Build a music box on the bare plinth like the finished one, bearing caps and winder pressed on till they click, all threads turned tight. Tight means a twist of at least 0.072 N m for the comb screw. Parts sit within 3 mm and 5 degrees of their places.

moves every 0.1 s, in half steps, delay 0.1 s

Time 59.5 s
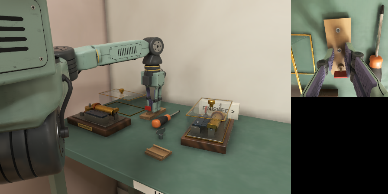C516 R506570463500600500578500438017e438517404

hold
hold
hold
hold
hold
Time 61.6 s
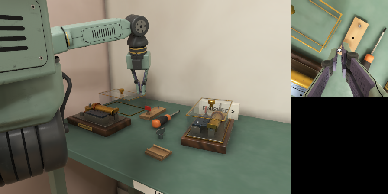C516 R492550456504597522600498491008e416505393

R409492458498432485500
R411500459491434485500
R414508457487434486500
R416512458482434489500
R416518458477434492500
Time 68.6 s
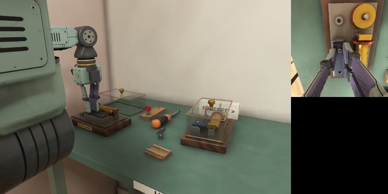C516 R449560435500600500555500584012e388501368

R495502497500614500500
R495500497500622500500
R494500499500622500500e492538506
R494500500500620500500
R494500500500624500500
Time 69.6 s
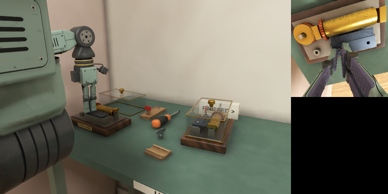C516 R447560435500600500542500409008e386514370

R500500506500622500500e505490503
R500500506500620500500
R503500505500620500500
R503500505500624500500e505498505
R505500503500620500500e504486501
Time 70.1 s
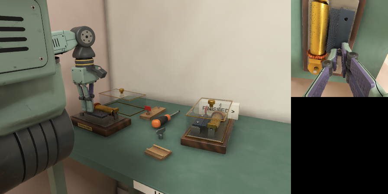C516 R447560437500600500445500416008e386515372

R505500503500620500500
R506500501500622500500
R506500500500614500500
R504500499500572500500
R502500500500528500500
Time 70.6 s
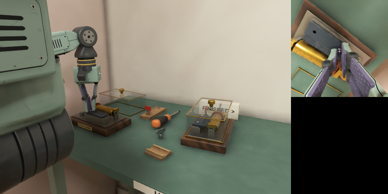C516 R448560437499600500401500517008e387517373

R500500500
hold
R500500500500492498505
R498500500500450500500
R496498501500404500500
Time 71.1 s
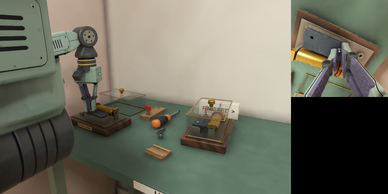C516 R448560437500600500402500520008e387517373

R494496500500382500500
R495498497500378500500
R495498497500378500500
R495498495500376500500
R495498495500378500500
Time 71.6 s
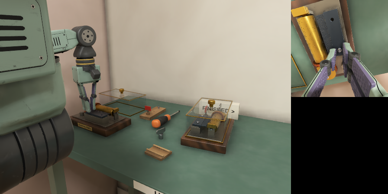C516 R447560437500600500439500421013e387510370

R498500493500378500500e502464486
R500500494500378500500
R501500494502378500500
R503500497502376500500e504480493
R503500495500380500500e500498498
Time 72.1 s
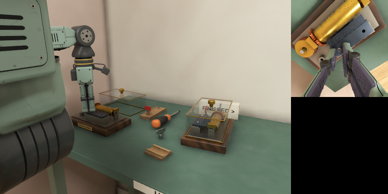C516 R446560435500600500535500406013e387502367

R505500497500378500500e500496498
R505500497500376500500e500504502
R505498497500380500500
R506500500500378500500e503498503
R506500501500378500500e503502505
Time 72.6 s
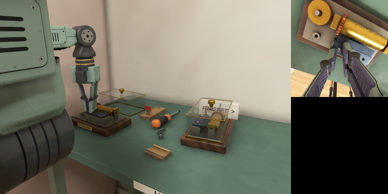C516 R448560434500600500600500490013e388501367

R506504501500378500500e503502505
R503504503500380500500e501504504
R503504503500394500495
R501502502500476500500
R499500498500566500500e493524504
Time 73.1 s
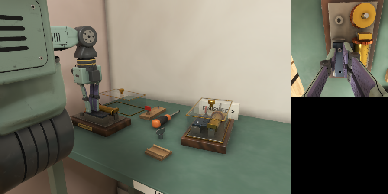C516 R449560435500600500553500585009e389501368

R495500497500614500497
R495500497500622500500
R494500499500622500500
R494500499500620500500
R494500500500622500500
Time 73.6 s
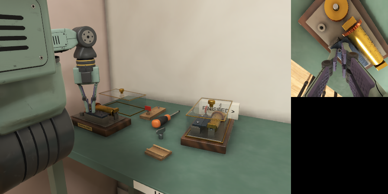C516 R448560435500600500600500510008e386508369

R493500502498620500500
R495500503498622500500
R495500505500622500500e501504502
R497500505500622500500e502496500
R499500506500622500500
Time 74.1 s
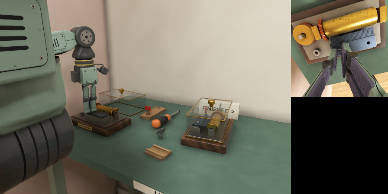C516 R447560435500600500542500409008e386513370

R499500506500620500500e503504505
R500500506500622500500e504490501
R501500504500620500500
R503500505500624500500
R505500503500622500500e503494503
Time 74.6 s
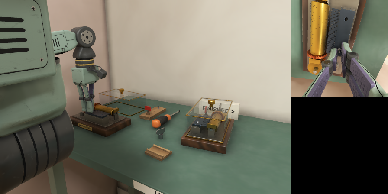C516 R447560437500600500446500416008e386514371

R505500503500620500500e504484501
R506500501500620500500
R504500501500606500505
R500498500500522500500
R498498500500432500500
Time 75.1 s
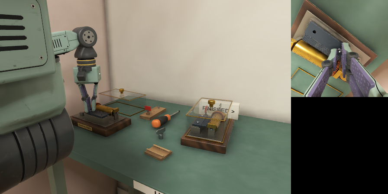C516 R448560437500600500400500509009e387515373

R496498499500386500500
R494498499500380500500
R495498497500378500500
R495498495500376500500
R497498495500378500500
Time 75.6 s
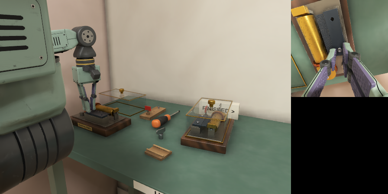C516 R447560437500600500430499428013e387510371

R498498493500378500500
R500500494502378500500
R501500494502378500500
R501500494500378500500e501488494
R503500495500376500500
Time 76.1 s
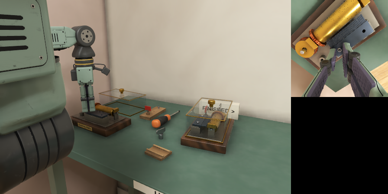C516 R446560436500600500534500406013e388502367

R505500497500380500500e498504500
R505498497500380500500e500504502
R505500497500378500500e500504502
R506500500500378500500e501502502
R506502501500380500500e503496503
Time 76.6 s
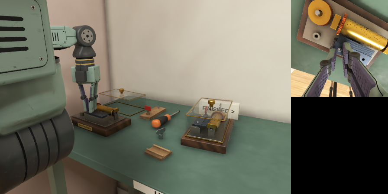C516 R448559434500600500600500491013e388501367

R505504503500376500500e501504504
R505502503502376500500e503498503
R503504503500396500495e503498503
R500502500500478500500e499514506
R499502498500566500500
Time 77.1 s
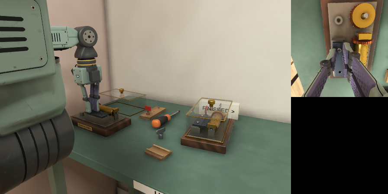C516 R449560435500600500553500584012e388502368

R497500497500612500500
R495500497500624500497
R494500499500624500500
R494500499500622500500
R494500500498624500500
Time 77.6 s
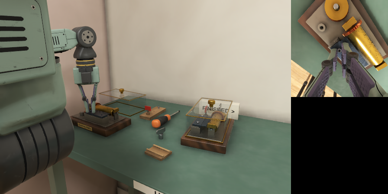C516 R448560435500600500599500511008e386509369

R493500502498622500500
R495500503500622500500e499514504
R495500505500622500500e500500500
R497500505500622500500
R499500506500622500500
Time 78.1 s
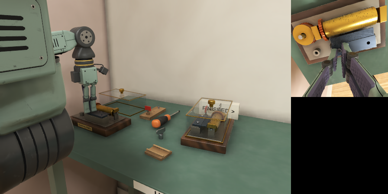C516 R447560435500600500542500409008e386514371

R499500506500620500500e504490501
R500500506500620500500
R503500505500624500500
R503500505500622500500e501508504
R505500503500622500500e504486501
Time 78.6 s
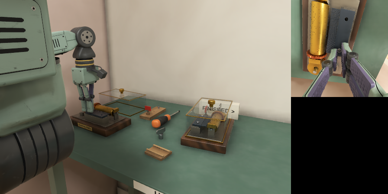C516 R447560437500600500437500422008e387515372

R505500503500622500500
R506500501500622500500
R506500501500614500500
R504500501500572500500
R502500500500526500500
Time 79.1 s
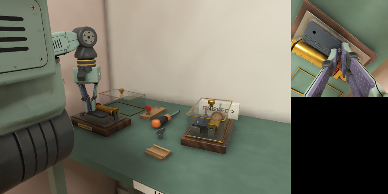C516 R448560437500600500401500511008e387516373

R500500500
hold
R500500500500492500506
R498498501500450500500
R496498501500404500500
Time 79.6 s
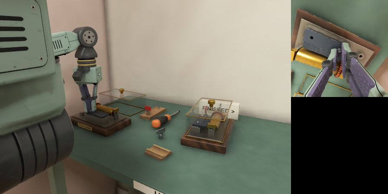C516 R448560437500600500402500520008e387517373

R494498499500382500500e497470487
R495498497500382500500
R495496497500380500500
R495498495500376500500
R497500495502376500500
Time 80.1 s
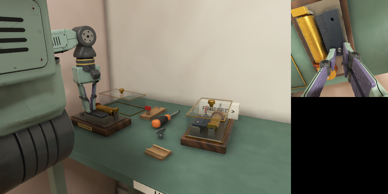C516 R447560437500600499439499421014e387509370

R499500496502378500500
R500500494500380500500
R500498494500380500500
R501498494500378500500e502480492
R503500495500378500500e499496498
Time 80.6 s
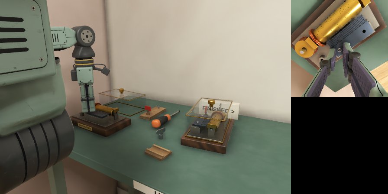C516 R446560436499600500535500406014e388502367

R505502497500378500500
R505500497500378500500e498504500
R505498497500378500500
R506502500500380500500e499508504
R506502501502380500500e501504504
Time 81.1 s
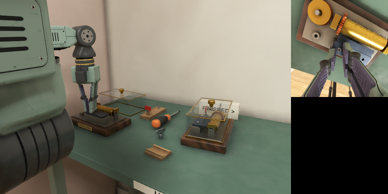C516 R448560435500600500600500502014e388501367

R506504501500380500500e501506504
R503502503500378500500e503502505
R503502503500396500494
R501502502500478500500
R499500498500568500500
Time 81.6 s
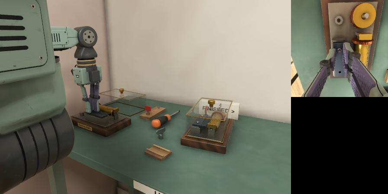C516 R449560435500600500553500585012e388501368

R497500497500612500500
R495500497500622500497
R494500499500620500500
R494500500500624500500e492538506
R494500500500622500500
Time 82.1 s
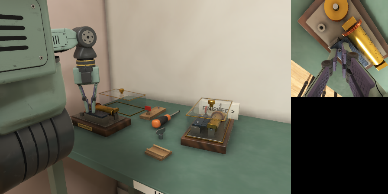C516 R448560435500600500600500499008e386509369

R493500502500622500500
R495500503500620500500
R497500505498620500500e503504505
R497500505498622500500e502494500
R499500506500622500500
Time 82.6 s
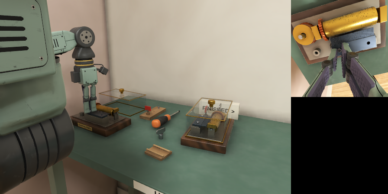C516 R447560435500600499542499409008e386513370

R499500506500622500500
R500500506500620500500e504490501
R503500505500620500500
R503500505500620500500
R505500503500624500500e503502505
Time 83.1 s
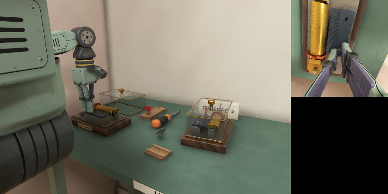C516 R447560437500600500437499423008e387515372

R505500503500620500500e502484499
R506500501500622498500
R504500501500604500505
R500500500500522500500
R498498500500434500500
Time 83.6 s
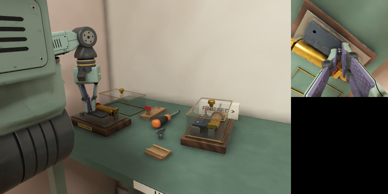C516 R448560438499600500401499511011e387515373

R494496499500386500500
R494496499500378500500
R495498497500380500500
R495498495500378500500
R497500495500376500500
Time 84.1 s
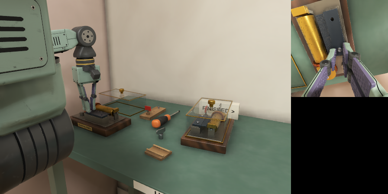C516 R447560437500600500430499429013e387510371

R498500493500378500500
R500500494502378500500e504460484
R501500494500376500500e505468489
R503498495500378500500e499494496
R503500497500378500500
